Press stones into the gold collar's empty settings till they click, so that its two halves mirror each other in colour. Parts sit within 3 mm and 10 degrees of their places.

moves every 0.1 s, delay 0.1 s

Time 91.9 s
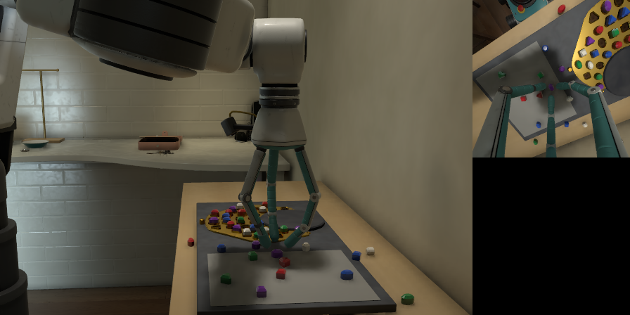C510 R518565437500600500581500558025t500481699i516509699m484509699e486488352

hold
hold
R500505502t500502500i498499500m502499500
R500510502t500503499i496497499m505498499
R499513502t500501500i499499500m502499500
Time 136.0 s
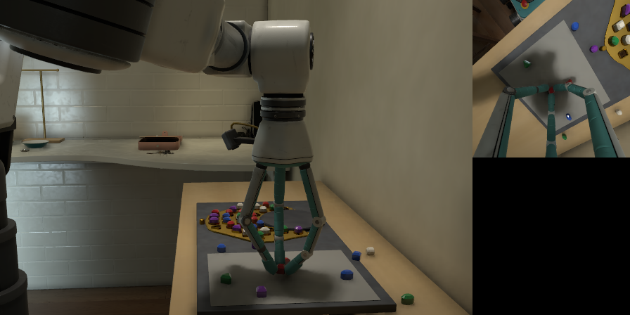C510 R518566417500600500588500548011t500488699i510506700m489506700e476485336

R501486532500493500500e518493522
R502488550500489500500
R503492562500486500500
R503496568500484500500
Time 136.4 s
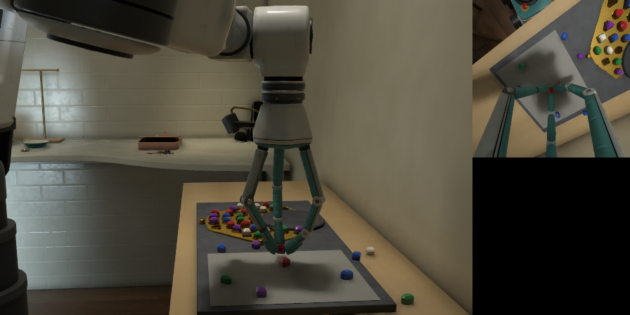C510 R519561428500600500583500556011t500488699i510506700m489506700e484483347

R503500568500485500500
R503504565500486500500
R502507555500488500500e516504547
R501509540500491499500e510504535
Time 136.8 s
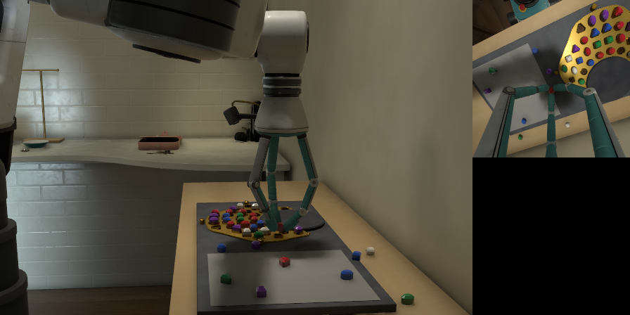C510 R520562451499600499572501569011t500488699i510506700m489506700e492485366

R500508525500494499500e505503520
hold
hold
hold
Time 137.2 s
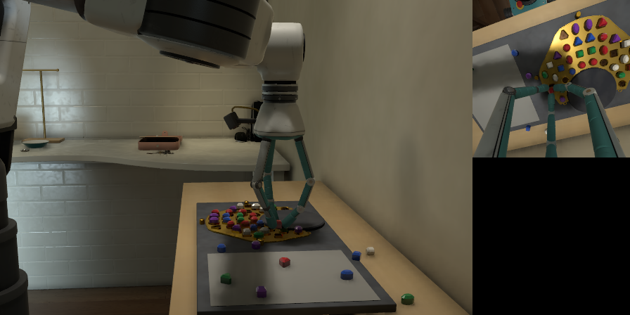C510 R520564459500600499567501574011t500488699i510506700m489506700e494486372

hold
R499504501t500505499i493495497m507495497
R500508501i492494497m508495497
R500510501
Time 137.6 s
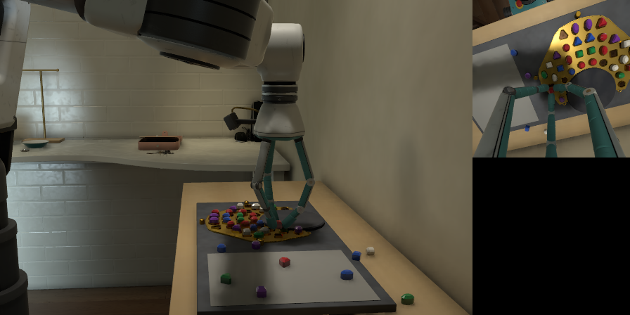C510 R520565459500600500567500574011t500488699i510506700m490506700e494486372

R499509501i494496498m506496498
R499506501t500502499i498499499m502499499
R499504501t500499500i500501500m499500500
Ri501501500m499501500
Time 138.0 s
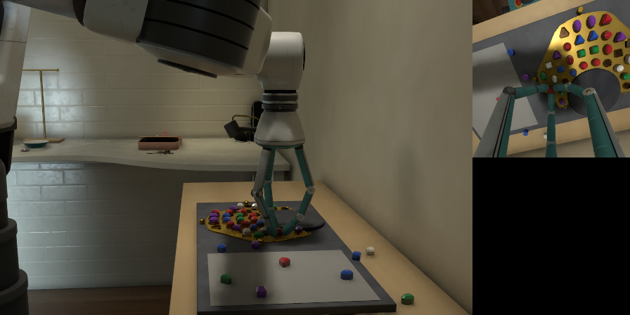C510 R520568459500600499567501574012t500487700i510506700m489506700e493488372

Rt500498500i502501500m498501500
R499498501t500497500i502501500m498501500
R499496501i503501500m498501500
R499491501i503501500m498501500
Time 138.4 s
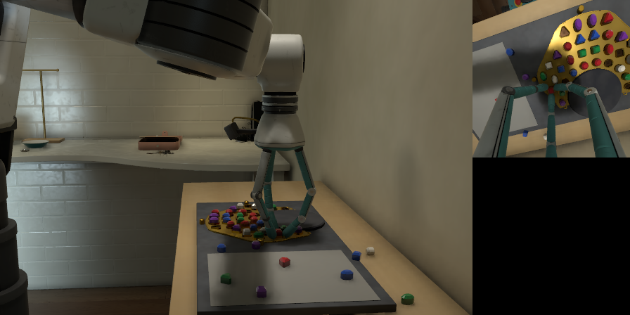C510 R520568459500600499567501574017t500484700i512507700m487508700e493488372

R499488501
R501487502
R502490503t500503500i497498500m503498500
R502494504t500506500i495497500m505497500
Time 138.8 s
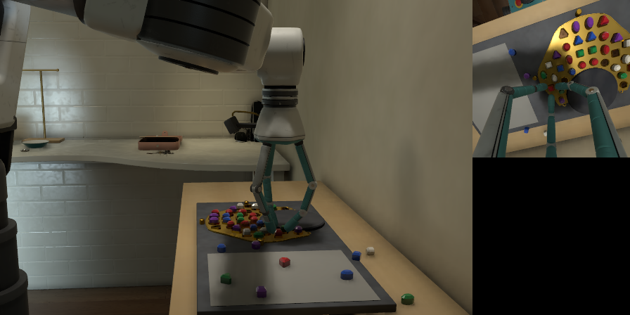C510 R521565459500600500567500574020t500484700i514508700m486508700e494486372

R502498504i495497500
R501500503t500506500i495497500m505497500
R500502502t500506500i495497500m505497500
Rt500506500i495497500m505497500
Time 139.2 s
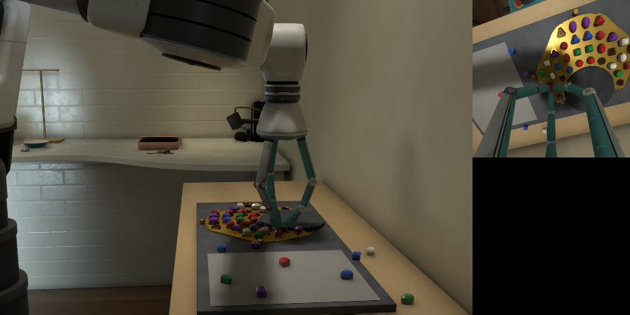C510 R522564460500600499567500574007t500490700i509505700m491505700e494486373

R499503501t500505500i495498500m505497500
R499506501t500505498i494497497m506497497
R498510500t500507498i492495497m507496497
R498513500t500508497i490494496m509494496
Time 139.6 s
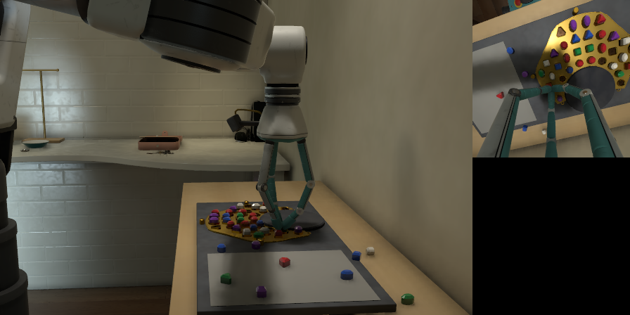C510 R522566460500600500567500574000t500495700i505503700m495504700e494487373

R498515500t500508498i490494496m510494496
R498515500t500507498
hold
Rt500505499m509493496
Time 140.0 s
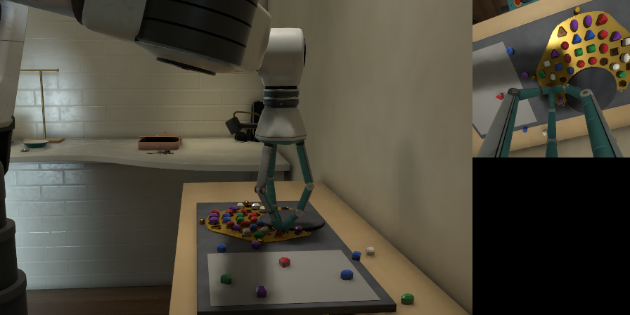C510 R521566460501600500567500574000t500498698i505504700m495505700e494487373

hold
hold
R499501501t500506500
R497490499t500505500
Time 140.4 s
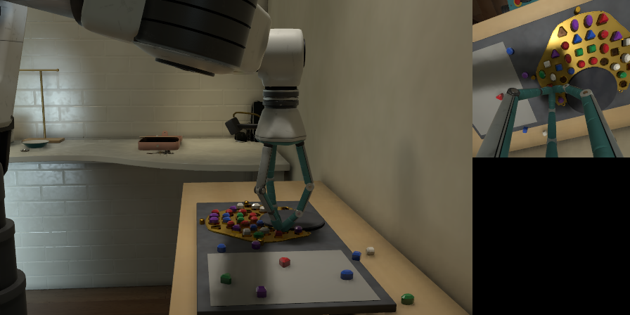C510 R521566460500600500567500574000t500498697i505504700m495505700e494487373

R489487489500502500500t500501500i495495497m504495497e497491481
R478487476500504500500t500492500i504501498m496501499
R470494466500506500500t500487500i510505499m490505500
R469503464500507500500i510506500
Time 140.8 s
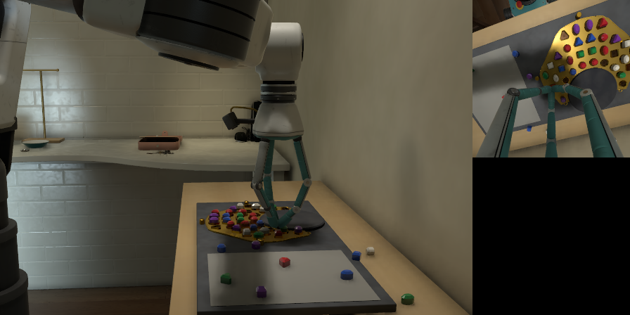C510 R517563455500600499569500572004t500491699i507504699m493504699e492485365

R478505474t500494501
R487503487t500498500m498501500
hold
hold
